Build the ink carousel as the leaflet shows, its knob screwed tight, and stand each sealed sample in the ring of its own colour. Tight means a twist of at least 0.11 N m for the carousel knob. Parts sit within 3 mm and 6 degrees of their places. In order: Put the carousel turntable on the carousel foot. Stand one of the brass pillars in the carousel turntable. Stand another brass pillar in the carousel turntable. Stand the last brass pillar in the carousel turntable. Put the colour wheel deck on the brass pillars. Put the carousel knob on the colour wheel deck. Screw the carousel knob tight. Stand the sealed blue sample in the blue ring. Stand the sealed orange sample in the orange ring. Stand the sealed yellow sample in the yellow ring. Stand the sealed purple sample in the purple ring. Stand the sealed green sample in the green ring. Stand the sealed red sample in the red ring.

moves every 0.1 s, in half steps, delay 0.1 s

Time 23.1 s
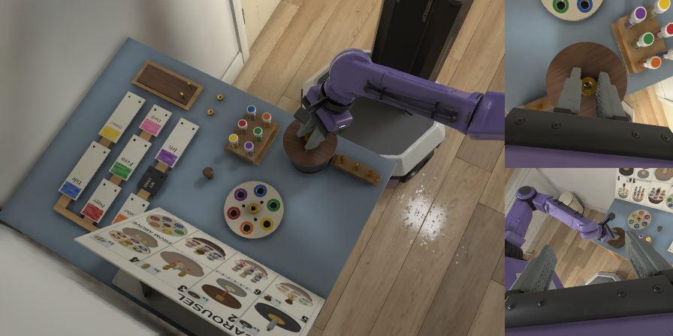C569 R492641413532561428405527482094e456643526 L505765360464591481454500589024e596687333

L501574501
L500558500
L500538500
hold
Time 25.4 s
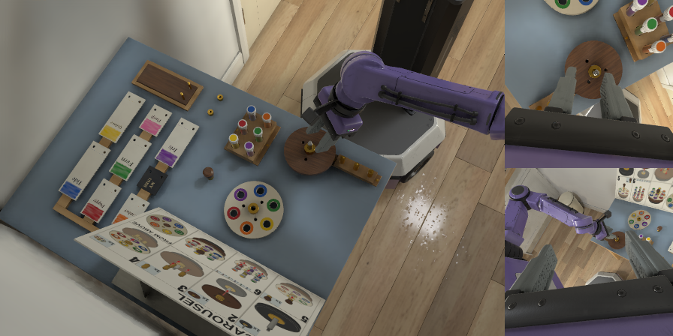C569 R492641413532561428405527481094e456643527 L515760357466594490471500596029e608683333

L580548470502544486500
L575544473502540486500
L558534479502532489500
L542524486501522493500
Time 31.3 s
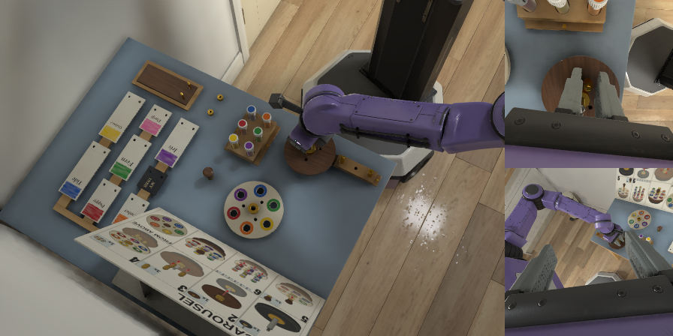C569 R492641413532561428405527482094e456643526 L502775367480597516562500579022e586686333

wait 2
L500486500
L500472500
L501444499500498500500
L504426498501496501500
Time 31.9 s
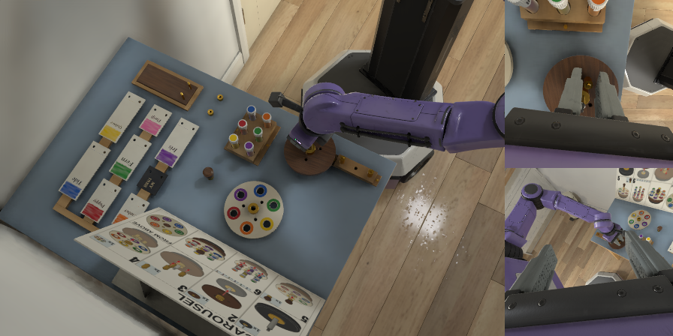C569 R492641413532561428405527482094e456643526 L502771367480597516561500579022e586685333

L512424495501490501500
L523440489503482503507
L537472482504470504500
L550500477505462507500
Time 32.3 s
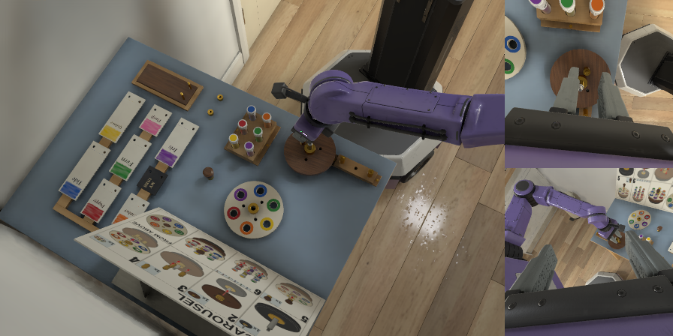C569 R492641413532561428405527481094e456643526 L507760365476596515551500586029e594680332

L556520472505456507500
L561530471503454508500
L559532469503452508500
L558532471502452507500
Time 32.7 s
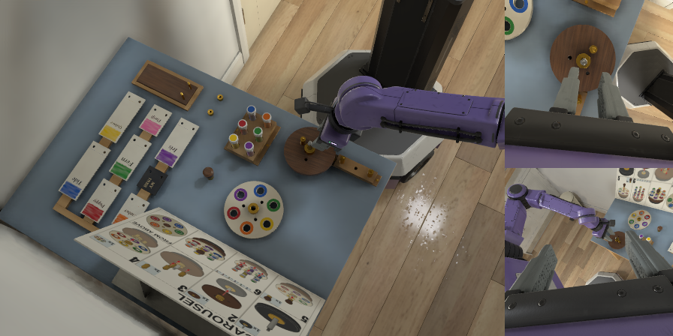C569 R492641413532561428405527481094e456643526 L515764360469594510530500596029e607682333

L556528472502456507500
L551526476502460507500
L540520479500470506500
L528514487499478504500
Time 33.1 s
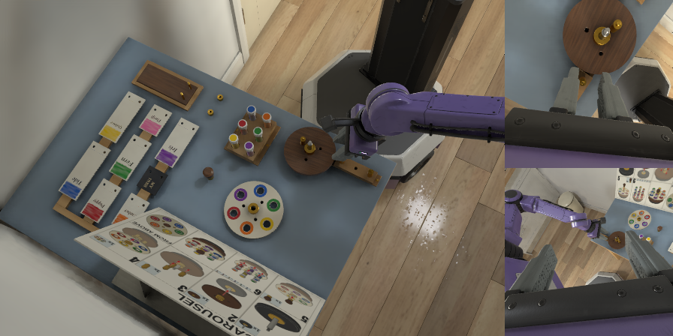C569 R492641413532561428405527481094e456643526 L524769356463593503506499600029e618683335

L514508493
L505504497
hold
hold
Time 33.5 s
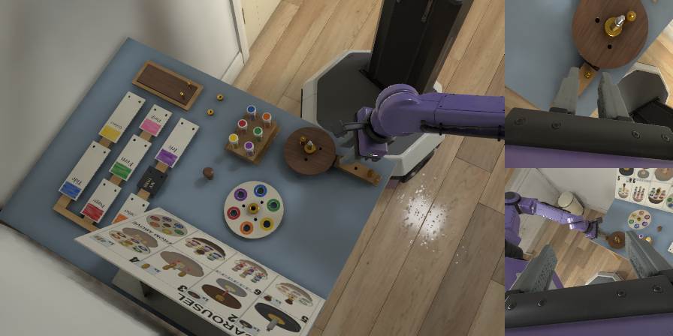C569 R492641413532561428405527482094e456643526 L526770355462593500501500600029e620683336

hold
L500512500
L500524500
L500540500e490518499
L500546500e489524501
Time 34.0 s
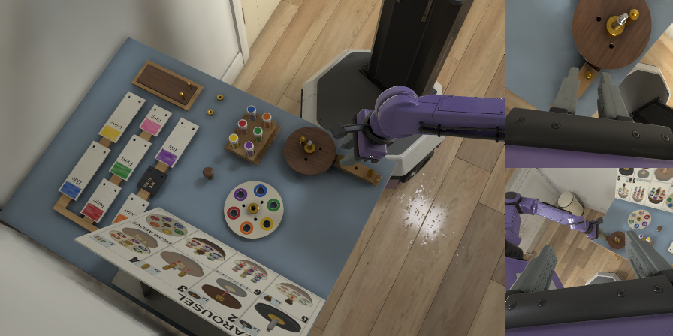C569 R492641413532561428405527482094e456643526 L526774355463593500501500600029e619684336

L500540500e490518499
L500528500
hold
hold
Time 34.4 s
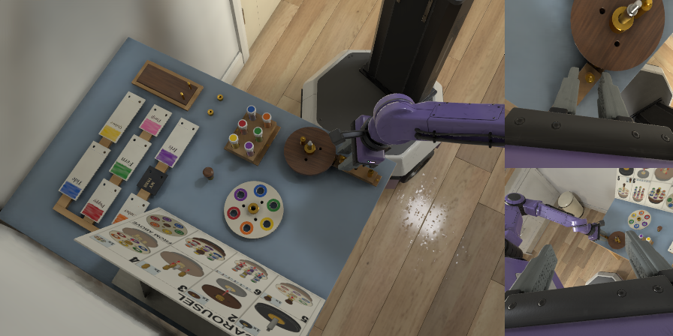C569 R492641413532561428405527482094e456643526 L526779355463593500501500600029e617687336

hold
L500500500500500500472
hold
hold
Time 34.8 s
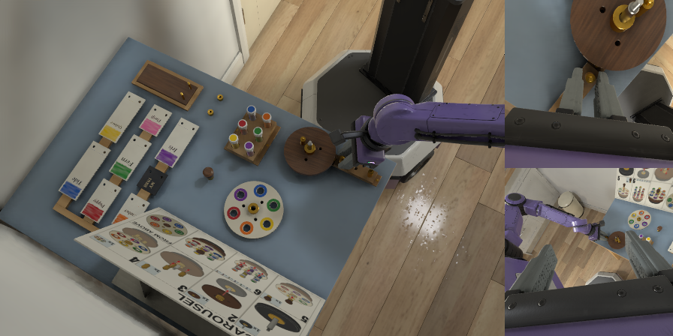C569 R492641413532561428405527482094e456643526 L526779355463593500501500600011e617687336

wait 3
L500488500
L499474501
L493456505500496500500
L482448511500492500500
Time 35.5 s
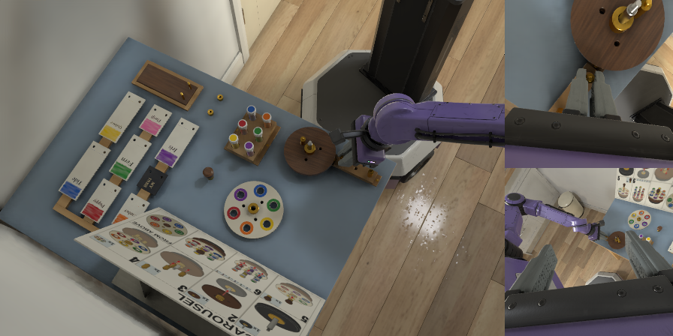C569 R492641413532561428405527482094e456643526 L526776355462593500501500600011e618685336

L460458524500486500500
L443478535500480500500
L438496536500480500500
L449504530500484500500
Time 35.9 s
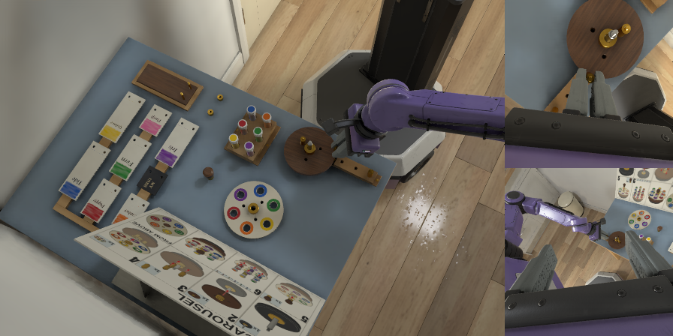C569 R492641413531561428405527482094e456643526 L519770359463593497492500600011e610686334

L471506517500490500500
hold
L499500501
hold
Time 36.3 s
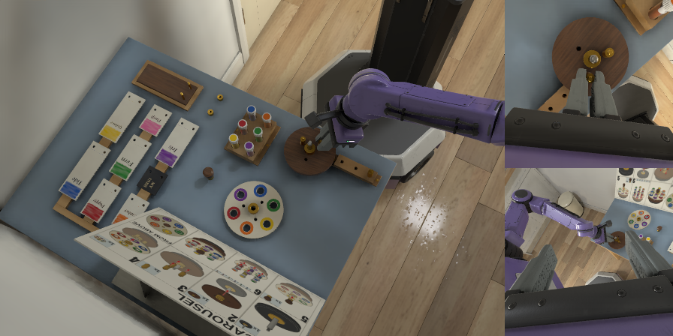C569 R492641413532561428405527482094e456643526 L514771362463593495486500599011e605688333

hold
hold
L500506500
L500512500
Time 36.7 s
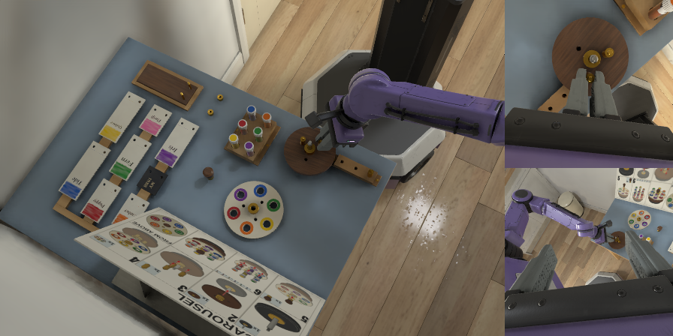C569 R492641413532561428405527482094e456643526 L514771362463593495486500599011e605688333

L501520501
L500524500
L500520500
L500514500
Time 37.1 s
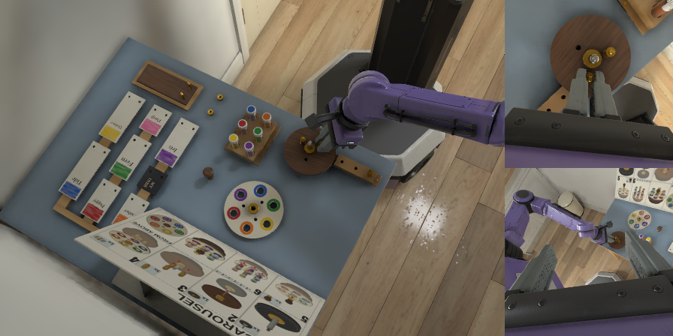C569 R492641413532561428405527482094e456643526 L514774362463593495486500599011e604689333

hold
hold
hold
hold
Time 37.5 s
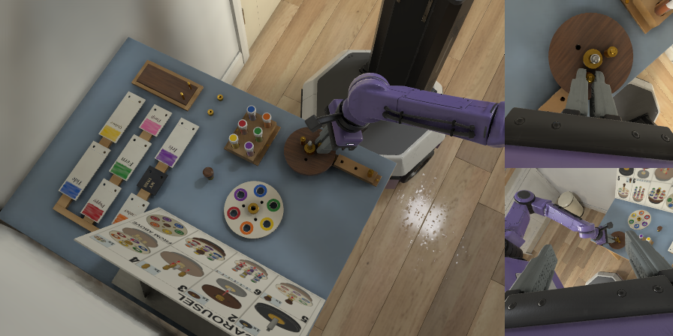C569 R492641413532561428405527482094e456643526 L514775362463593495486500599011e604689333

L500504500500500500514
L500504500500500500511
L500502500
hold
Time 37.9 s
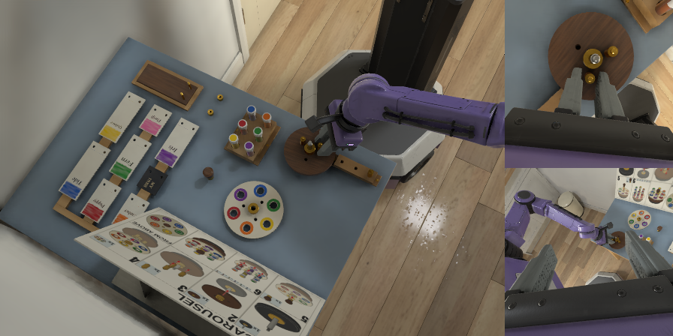C569 R492641413532561428405527482094e456643526 L514776362463593495487500599022e604690334

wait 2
L500482500
L501466499e513492501
L505446494501496499500
L515440489500490497500
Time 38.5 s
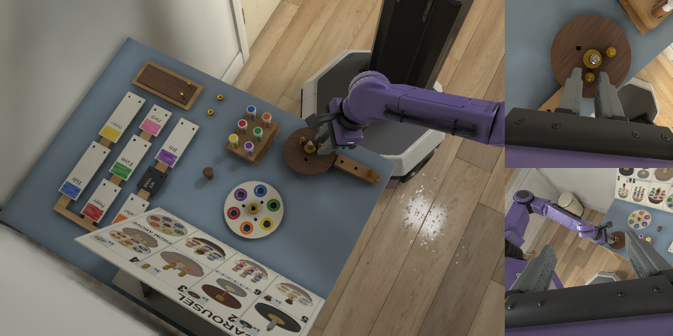C569 R492641413532561428405527481094e456642527 L514770361463593495485500599022e606688333

L530454478501476496500
L545478470501466493507
L554500463502456491500
L560510460502454491500
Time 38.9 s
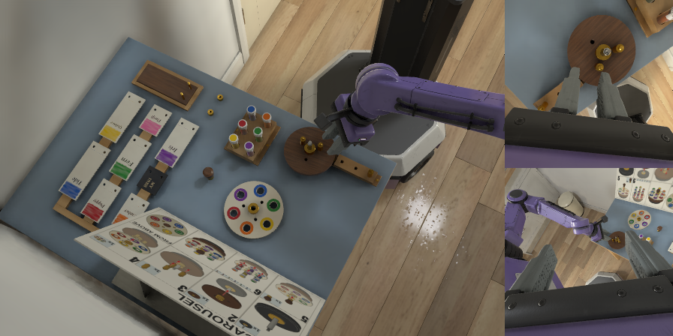C569 R492641413532561428405527481094e456643527 L522766357468594488466500594029e612685334

L561514458504452493500
L563514457504452493500
L563512459505452491500
L561512461505454491500
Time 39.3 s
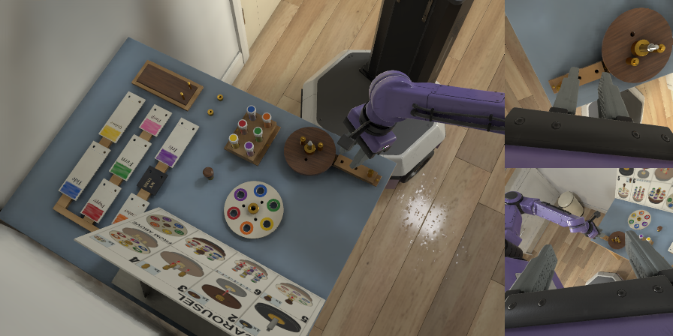C569 R492641413532561428405527481094e456643527 L532768350476596483441500581029e619684336

L552510468504462493500
L538508475504472496500
L523504486501484499500
L509502492501492499500
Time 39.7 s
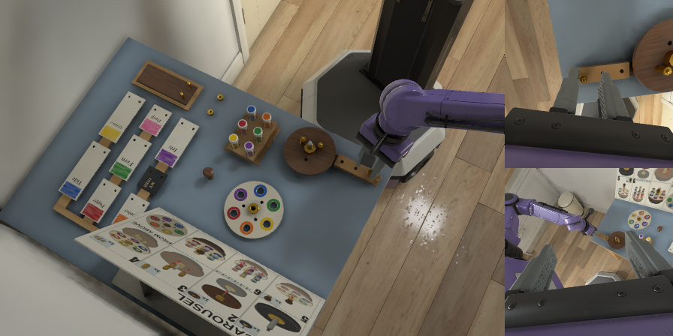C569 R492641413532561428405527482094e456643527 L539769346481597482429500571029e624683337

hold
hold
hold
hold
L500510500
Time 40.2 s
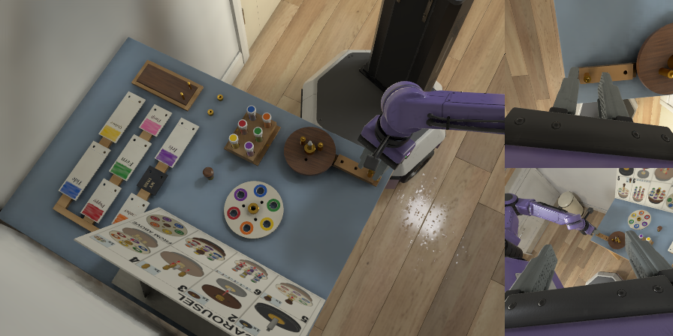C569 R492641413532561428405527482094e456642527 L539769345482597482429500570029e624683337

L501524501
L501540501
L500546500
L497540500
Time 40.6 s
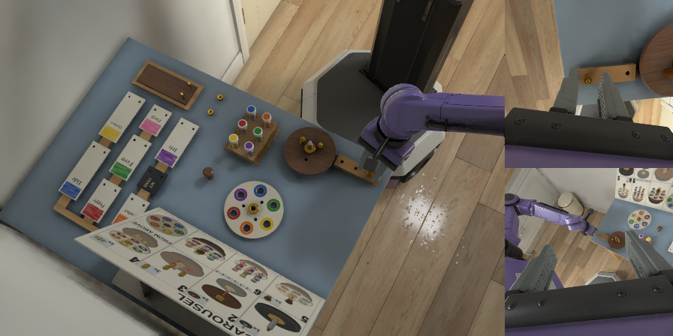C569 R492641413532561428405527482094e456642527 L539775345482597482429500570029e622684337

L500528500
hold
hold
hold
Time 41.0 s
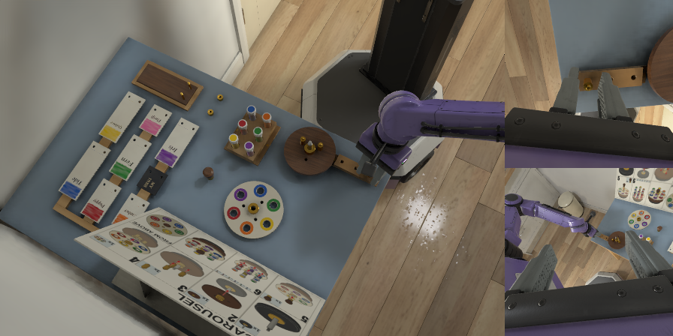C569 R492641413532561428405527482094e456642527 L539778345482597482429500570029e620685337

L500500500500500500472
hold
hold
hold
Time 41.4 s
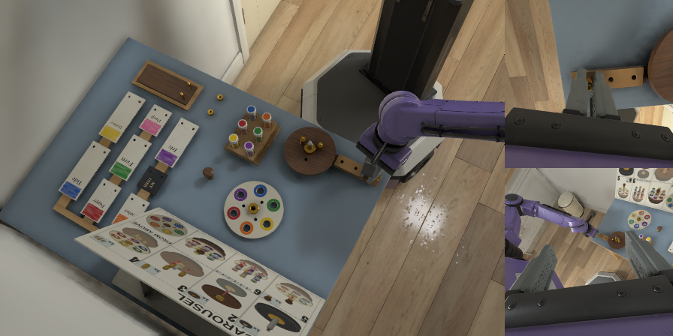C569 R492641413532561428405527482094e456642527 L539778345482597482429500570011e620685337

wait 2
L500492500
L494482500
L479468503499496501500
L456460507500494500500e471502490
L423462512500490500500e434514484
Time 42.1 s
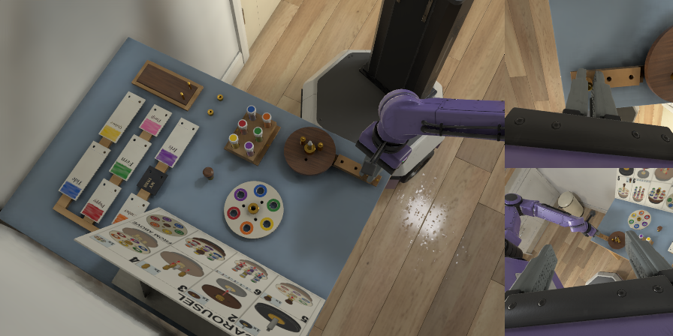C569 R492641413531561428405527482094e456643527 L536774346482596481428500569011e619685336

L396472515501488499500
L383484517500486500500
L386490517500486500500
L413496514
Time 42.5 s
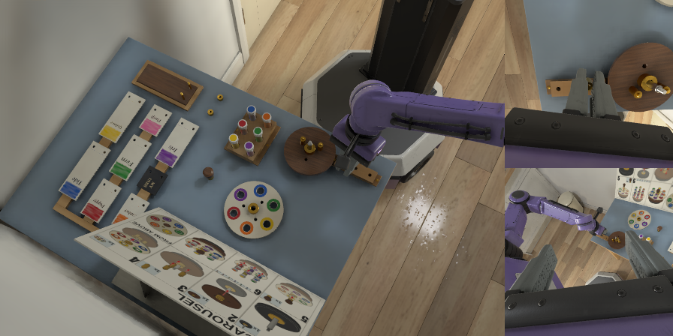C569 R492641413531561428405527482094e456642527 L518770348484597480423500563011e601688333

L441498509499492501500
L471500506
hold
hold
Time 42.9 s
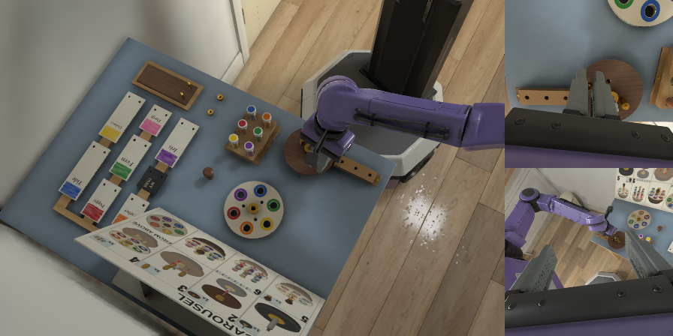C569 R492641413531561428405527482094e456642527 L510770349484597479420500561011e593690333

hold
hold
L493496505
L484490512
L473490521
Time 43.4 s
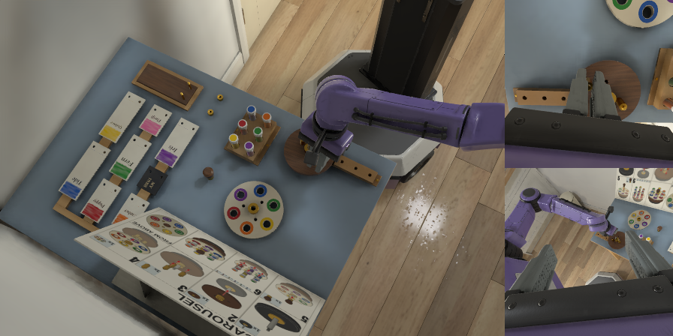C569 R492641413532561428405527482094e456643527 L509770350484597479420500561011e592690333

L468494525
L472508523
L481520515
L492528509
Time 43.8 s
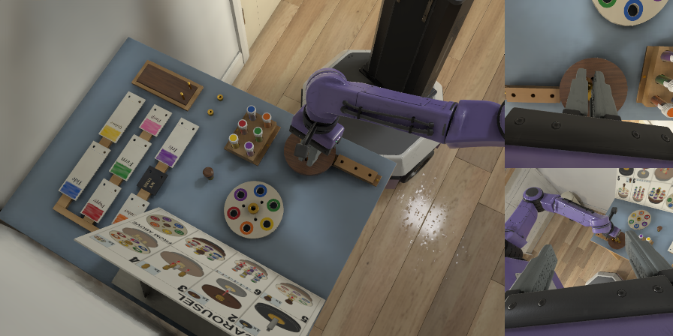C569 R492641413532561428405527482094e456642527 L504770354484597479420500561011e587691334

L497528503
L500522500
L500514500
hold
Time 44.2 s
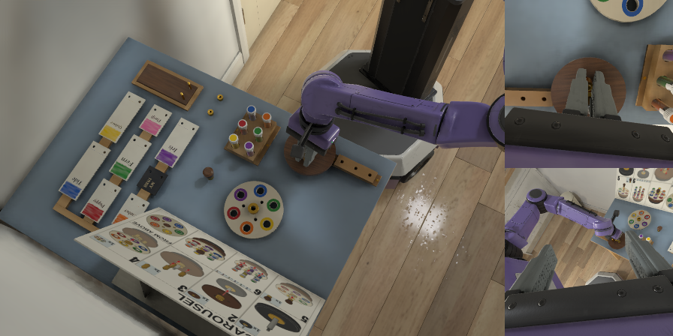C569 R492641413531561428405527482094e456642527 L504774354484597479420500561011e586693335

L500502500
hold
hold
L500502500501500499514
L500502500501500499511
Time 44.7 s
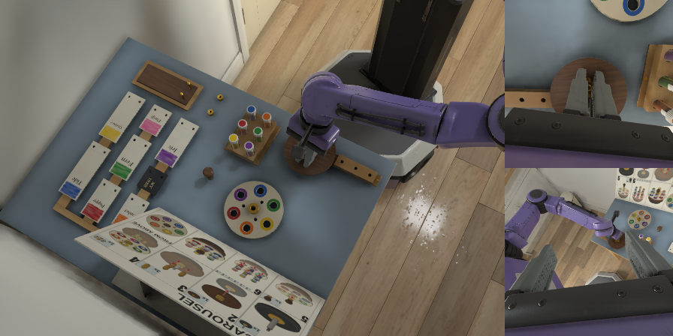C569 R492641413532561428405527482094e456643527 L504775354484597480420500561024e586693335

hold
L500500500
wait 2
L500486500
L499468499
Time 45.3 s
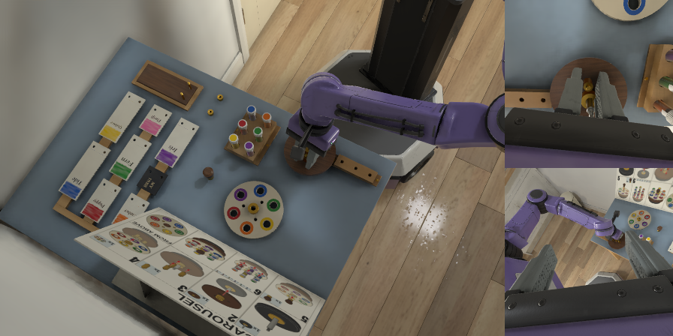C569 R492641413532561428405527482094e456643527 L504774354485597480420500561022e585692335

L490446491499500501500
L478434480497500503500
L451442456493500505500
L425462434491502508521
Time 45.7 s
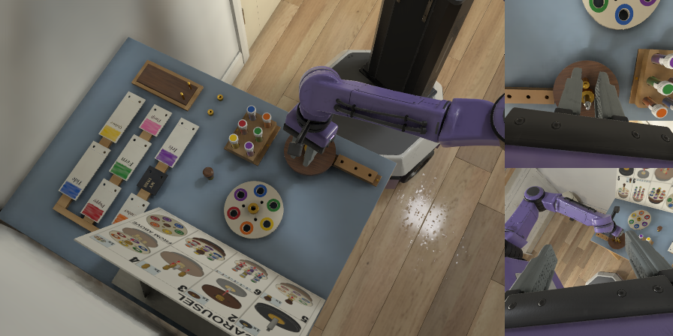C569 R492641413531561428405527482094e456642527 L499764350483596478420500561023e585688334

L406490417489502509500e450506512
L398510410488502511500e443522519
L400532411486500509500
L406544417485500511500
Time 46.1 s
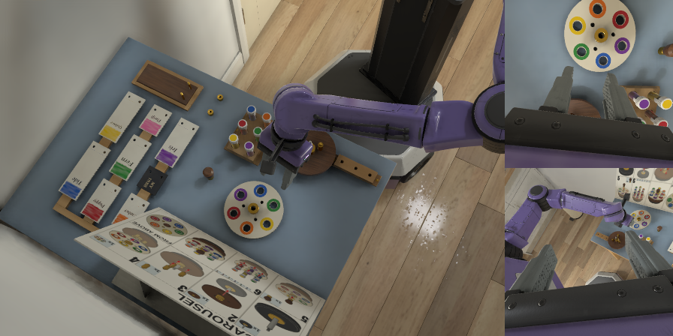C569 R492641413531561428405527482094e456642526 L484765336478594472421500561043e576690336

L427544435488500511500
L449534455491502508500
L475520477
L490510491
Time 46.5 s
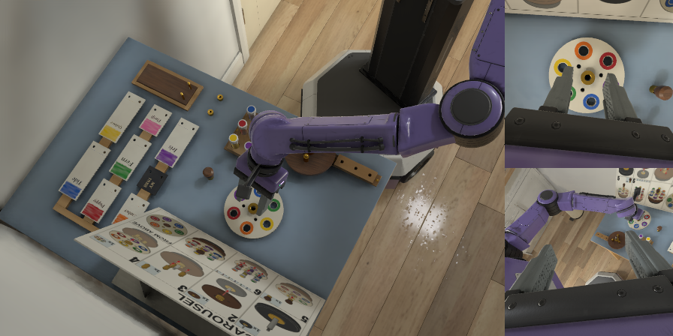C569 R492641413531561428405527482094e456642527 L474771327475591467421500562043e568694341

hold
hold
hold
L500512500
L500522500
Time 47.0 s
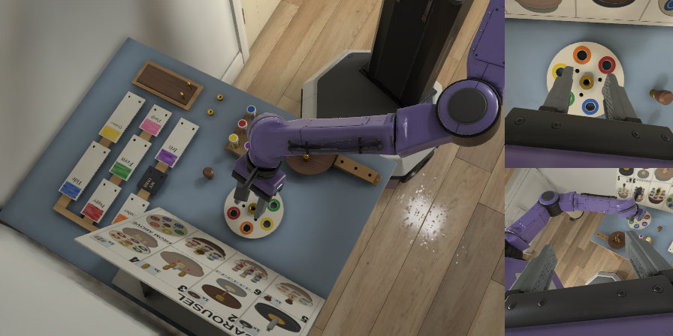C569 R492641413532561428405527482094e456642527 L474772327474591467421500562043e567695341

L500536500
L500542500
L500538500499500501500
L501528501
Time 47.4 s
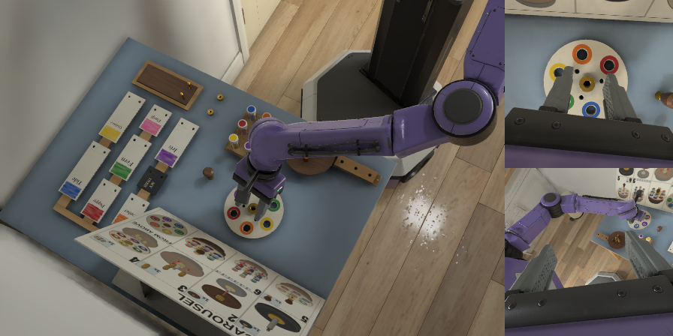C569 R492641413532561428405527482094e456642527 L474778327474591467421500562043e566698343

L500514500
hold
hold
L500500500500500500460
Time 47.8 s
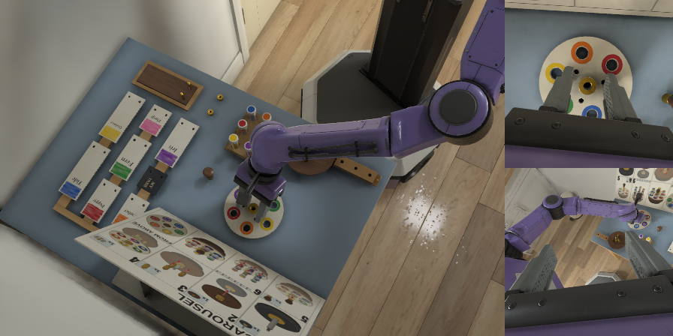C569 R492641413532561428405527482094e456642527 L474780327474590466421500562043e566699343

L501500501500500500460
L501500501500500500469
hold
hold
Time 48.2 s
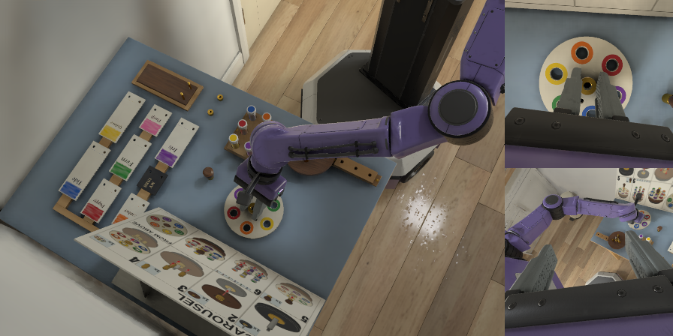C569 R492641413532561428405527482094e456642527 L474780327474590466421500562023e566699343

hold
L501492501
L504480504500502500500
L515458516500508500500
L529440531500516500500
L547422550500526500500
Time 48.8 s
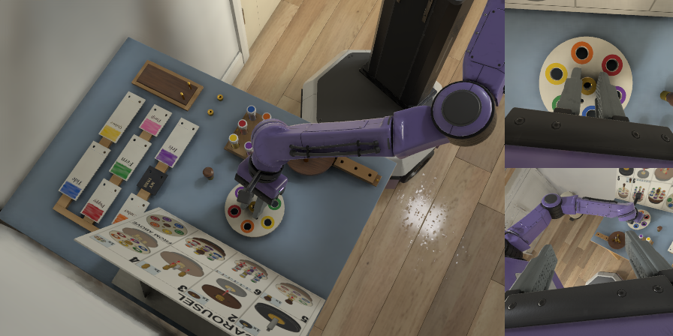C569 R492641413532561428405527481094e456642527 L476775329472590467424500565023e570696340

L562414563500534500500
L571412574500538500500
L577422582501540499500
L583442587501542499500e585468479
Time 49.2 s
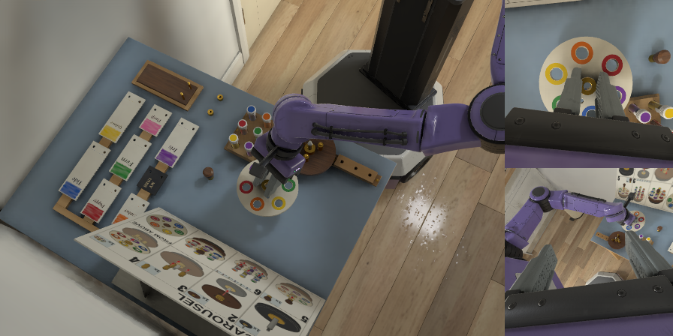C569 R492641413532561428405527481094e456643527 L485762339466590472436500577023e583687334

L586462592501542499500e584482486
L585484588501538499500
L576500580501534499500
L556510558500526500500
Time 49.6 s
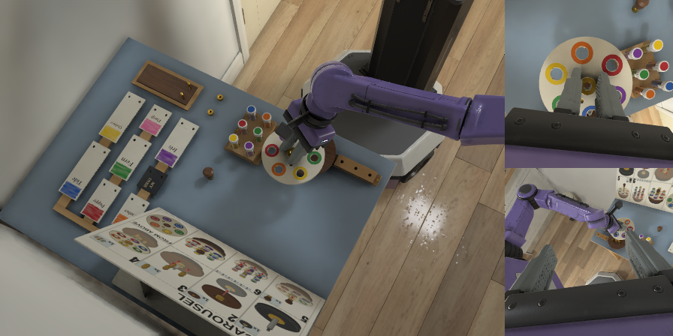C569 R492641413532561428405527481094e456643527 L499756354461590481456500590023e596685332

L533512538500520500500
L514510518
L505506507
L501502501
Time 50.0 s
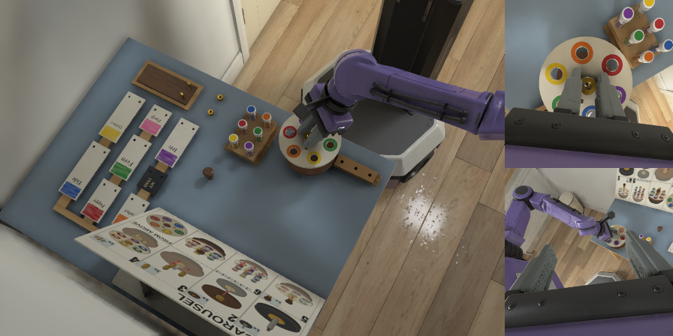C569 R492641413532561428405527482094e456643527 L505758360460590485466500594023e599685332

hold
hold
L500510500
L500524500
L500544500
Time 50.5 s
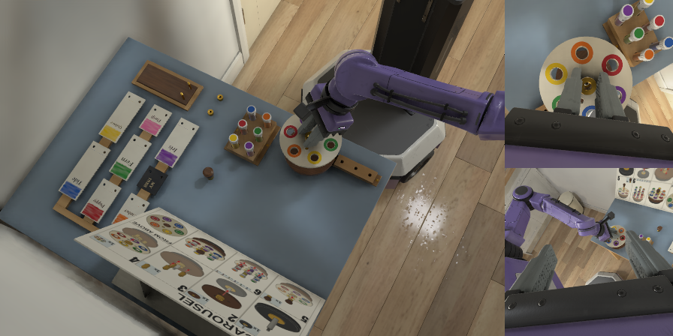C569 R492641413532561428405527482094e456643527 L505759360460590485466500594023e599685332

L499554501
L500548500
L501536501
hold
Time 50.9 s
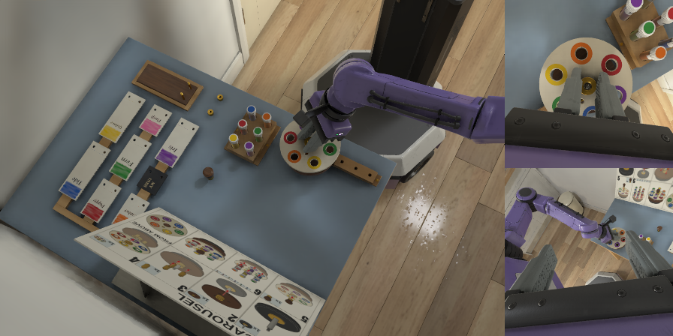C569 R492641413532561428405527482094e456643527 L505767360460590485466500594023e598689333

hold
hold
hold
L500504500501500499514
